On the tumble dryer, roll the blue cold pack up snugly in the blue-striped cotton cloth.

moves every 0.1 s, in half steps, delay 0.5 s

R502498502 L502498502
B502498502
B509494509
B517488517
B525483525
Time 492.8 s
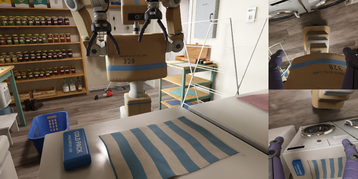C517 R461517459500600500598500518126t500426646i500574647e423451501 L525504487500600500402500482126t500575646i500426647e556447536

B533477533
B539474539
B544471543
B546470545
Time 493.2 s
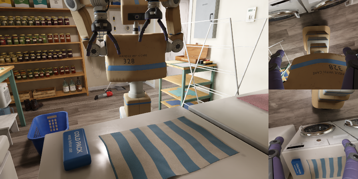C517 R462517455500600500598500520126t500426646i500574647e423451495 L525503484500600500402500479126t500575646i500426647e555447533

B547469546
R501496504 L501498504 B546470545
B542472541
B538475537
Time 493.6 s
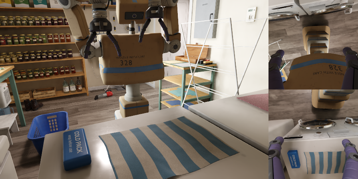C517 R465517436500600500596500529126t500426646i500574647e422451476 L525504471500600500404500470126t500575646i500426647e551447525

B530480530
B523484523
B515489515
hold
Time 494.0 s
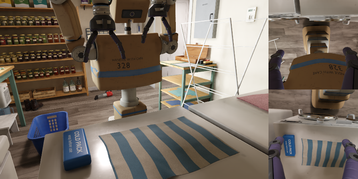C517 R472517410500600500591500542126t500426646i500574647e424451445 L527504453500600500409500458126t500575646i500426647e545447511

hold
hold
hold
hold
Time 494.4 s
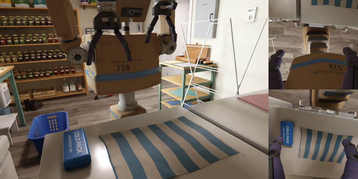C517 R479517395500600500587500549126t500426646i500574647e428450424 L529503442500600500413500450126t500575646i500426647e543447501

hold
hold
hold
R484506483496466498500t500505500i500495500 L520512481493516501500t500495500i500506500
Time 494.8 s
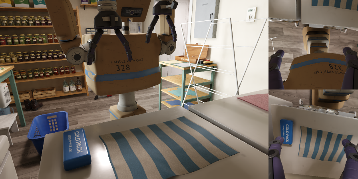C517 R479517395500600500587500550126t500426646i500574647e429450421 L530503442500600500413500450126t500575646i500426647e543447499

R469516463492434498500t500510500 L543524456486532502500t500488500i500512500
R463522453489420499500t500504500i500496500 L551532445482538505500t500488500i500511500
R464522456487418498500t500503500i500496500e460514481 L549534448482538505500t500490500i500511500
R463524458487420500500i500496500e458522471 L548536452482538505500t500493500i500511500
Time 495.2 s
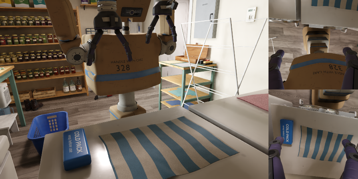C517 R479517394500600500587500550126t500426646i500574647e429451421 L529504442500600500413500450126t500575646i500426647e543447499

R462526459486420502500t500502500e463524471 L545540453481540502500t500495500i500511500
R465530458485418504500t500502501i500495501e464526469 L545546453481540502500t500495500i500511500
R466532459486418506500t500510502i500483503e465526472 L543548456482538505500t500494500i500511500
R465536461485418508500t500502501i500496501e466532470 L542552458482538505500t500493500i500511500
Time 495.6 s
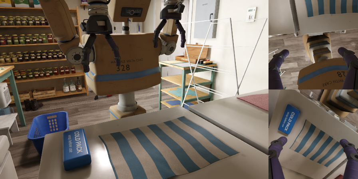C517 R473521386502600495555503583119t500433646i500568647e423451420 L538509432497600492405494470107t500562646i500438647e554448495

R468538465482422509500t500508501i500488501e467534473 L541554462480538504500t500492500i500511500
R471542468481422511500t500495498i500509497e467538471 L537560465480538504500t500492500i500512500
R473546469483420512500e468538474 L534564467482538505500t500492500i500512500
R475550473482420514500i500510498e469544472 L531566473483538503500t500492500i500505500
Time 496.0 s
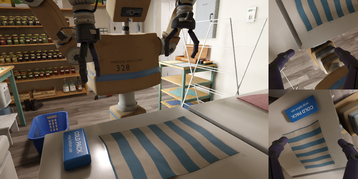C517 R464529375507599488491513599105t500438648i500559648e412458412 L548520420489597480401490503083t500553646i500453647e571454491

R476554475481420515500e469546472 L527570475480538504500t500490500i500504500
R481556480481420517500e472546475 L522574482480538504500t500488500
R485556484481422517500e476548477 L519574485483538503500t500494499i500513497
R487560489480422519500 L516578490483540503500t500496500i500501500
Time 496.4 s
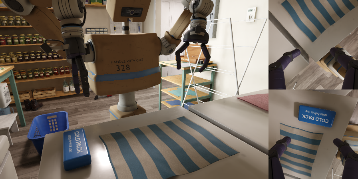C517 R458538367509598480438521575106t500437647i500560647e404466407 L556533411480594473406489532060t500543646i500467647e583462488

R490560493480422519500 L512576493482538505500t500498500
R495552497479422521500e486542482 L508568497482538505500i500495501e521544484
R499538502481430522500 L504550500483536503500e496516480
R498520504487454514500 L501528503489524504500e487502485
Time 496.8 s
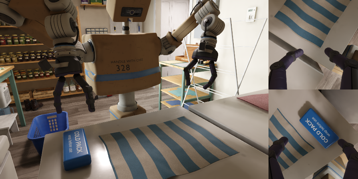C517 R454549362511596474407519532112t500435646i500564647e399473403 L560547407470590469417492555044t500532646i500471647e591469486

L501506503495508502500
hold
hold
hold
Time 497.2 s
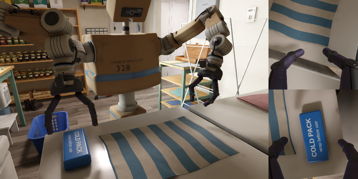C517 R452562360513593466405503469112t500435646i500564647e393484398 L562564404458585468439499579041t500529646i500472647e596480481

hold
R503496504 L500496504
R502494505 L501494507
hold
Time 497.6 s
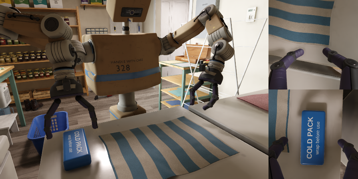C517 R452563360514593466407500462112t500435646i500564647e392485399 L562565404456584468442500581041t500529646i500471647e595479481

hold
hold
R501516498499498502500t500507500i500494500e506516487
R502536496t500513500i500488500e506534478
R502546496500498500500i500488500
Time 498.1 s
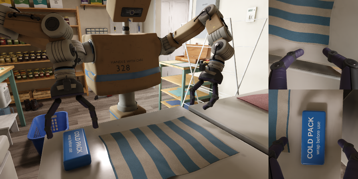C517 R452563360514593466407500462112t500435646i500564647e393485399 L562565405456584468442500581041t500529646i500471647e595479481

R500540500t500507500i500489500 L499498502
R499526502t500504500i500488500e501526489
R500516504t500504500i500488500e500522491
Rt500506500i500488500
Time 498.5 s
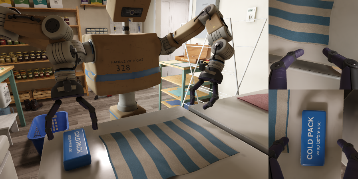C517 R453567360514593466408499461099t500442646i500558647e393488396 L562565405456584468442500581041t500529646i500471647e595479481

Rt500508500i500490500
Rt500509500i500501500
Rt500499500i500497499
Rt500504500i500486498
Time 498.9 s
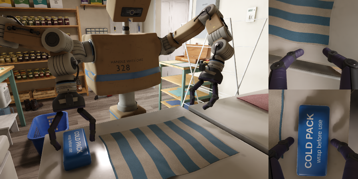C517 R453574359514593466408500461079t500450646i500545647e393492395 L562565405456584468442500581041t500529646i500471647e595479481

Rt500509499i500475495
R501494503t500514499i500475495
R501484503t500518498i500475494
R505468503
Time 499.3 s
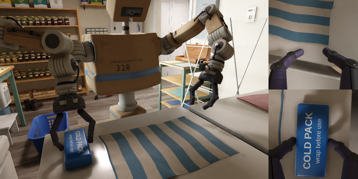C517 R453574359515593466408500461068t500456646i500540647e393494394 L562565405456584468442500581041t500529646i500471647e595479481

R531452504
R561448507
R580454510
R589468510
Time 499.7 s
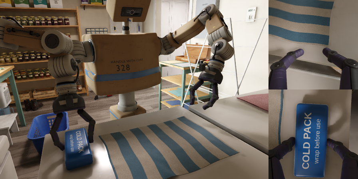C517 R452574359514593466408500461064t500454646i500535646e393493395 L562565405456584468442500581041t500529646i500471647e595479481

R595480510498502499500
R595488510
R595492510e600484495
R593494510e598490500
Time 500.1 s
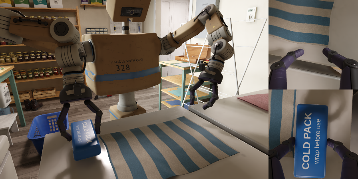C517 R461566360514593466408500461064t500455646i500535646e399488393 L562565405456584468442500581041t500529646i500471647e595479481

R593498509e598500503
R595502510501502498500e597506507
R590508510
R587512509
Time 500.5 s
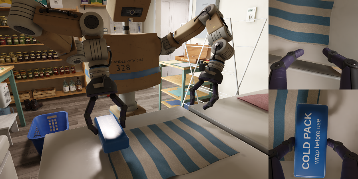C517 R481563361514593465408499462064t500455646i500535646e418482390 L562565405456584468442500581041t500529646i500471647e595479481

R567520508498500499500
R546524507
R522516504
hold
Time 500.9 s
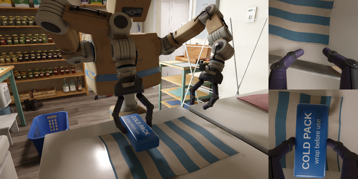C517 R503564363513593466407500463064t500455646i500535646e444482392 L562565405456584468442500581041t500529646i500471647e595479481

hold
hold
hold
hold
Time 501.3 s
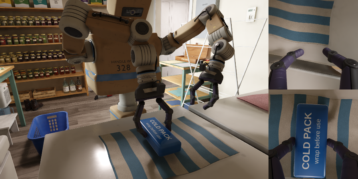C517 R515569364513593465407499463064t500455646i500535646e455486394 L562565405456584468442500581041t500529646i500471647e595479481

R497496501
R496496500
hold
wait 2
R496504500 L470526492500498500500
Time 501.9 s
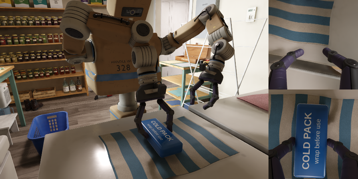C517 R515569364513593465407500463064t500455646i500535646e455486394 L562565405456584468442500581041t500529646i500471647e595479481

R495514496500498500500 L443554484
R495518496 L449556486
R496512498 L472536493
R498506504 L488524501
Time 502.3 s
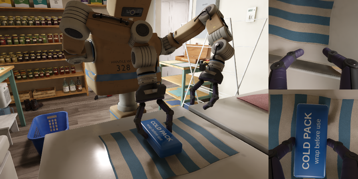C517 R514569363513593465407500463064t500455646i500535646e454486394 L562565405456584468442500581041t500529646i500471647e595479481

L496514503
R498498504 L501506503
hold
hold
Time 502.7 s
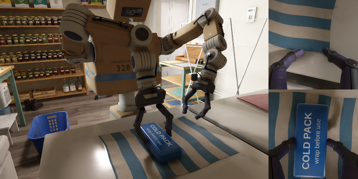C517 R514573362514593466407500462064t500455646i500535646e454488393 L553575402456584468441500581041t500529646i500471647e592485474

hold
R499494502t500509499i500488498 L499500502
R499488502t500500499i500499500 L499504502502500501500
R498478504t500498500i500502500
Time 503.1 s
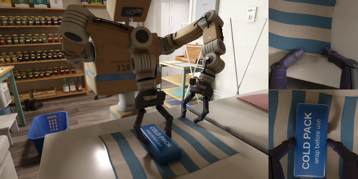C517 R514574363514593465407500462064t500455646i500535646e454489392 L553578402456584468441500581041t500529646i500471647e592486473

R500468504t500496500i500504500
R503460504t500490501i500515500
R505458504t500492500i500516500
R502472505t500498500i500511500
R501488503t500503500i500504500
hold
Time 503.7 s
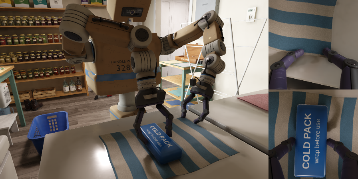C517 R514571363514593465407500462069t500452646i500537647e454487393 L553578402455584468441500581041t500529646i500471647e592487473

hold
R523490502495482493500t500507500i500495500 L498502504
R549480504492464485500t500512500i500489500
R561482503491456482500i500489500 Lt500500499
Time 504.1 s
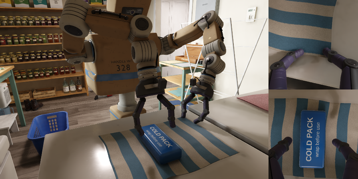C517 R515565363514593465407500462090t500445646i500552647e454484394 L553578402455584468441500581041t500529646i500471646e592487473

R564490500489456481500t500506500i500489500
R568496497489456481500t500503500i500489500
R567498495489456481500t500503500i500488500
R568502493489456481500t500511500i500495500 Lt500500501
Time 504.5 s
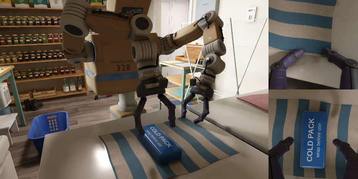C517 R519564363520591465411502454082t500452646i500550647e453484394 L553578402455584468441500581041t500529646i500471646e592487473

R565506494490456480500i500495500
R565510494490456480500t500504499i500492498
R566512492490456480500t500501499i500498499
R566516492489454481500t500501500i500499500
